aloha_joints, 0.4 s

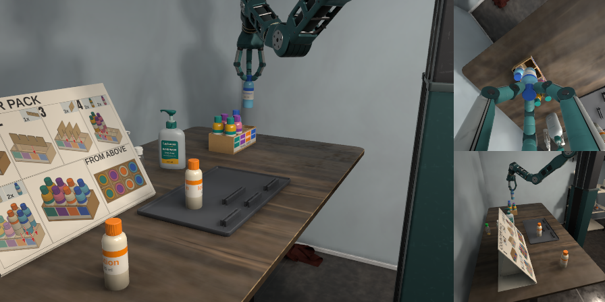R joints 46 46 75 -15 -83 -160, 462 -433 239, 0 0 -100, -35 94 0, 19, tips 0 -18 152, 15 8 153, -16 9 152. Torso joints 699. Base. Camera 3 1009 398, 34 -90 -27, -94 -35 1
[0.801, 0.794, 1.303, -0.257, -1.448, -2.787, 0.13, 0.000, -0.018, 0.152, 0.015, 0.008, 0.153, -0.016, 0.009, 0.152, 0.699, 0.000, 0.000, 0.000]

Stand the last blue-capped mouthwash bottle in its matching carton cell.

[0.790, 0.774, 1.288, -0.280, -1.408, -2.776, 0.03, 0.000, -0.007, 0.148, 0.001, 0.000, 0.145, -0.004, 0.002, 0.145, 0.699, 0.000, 0.000, 0.000]
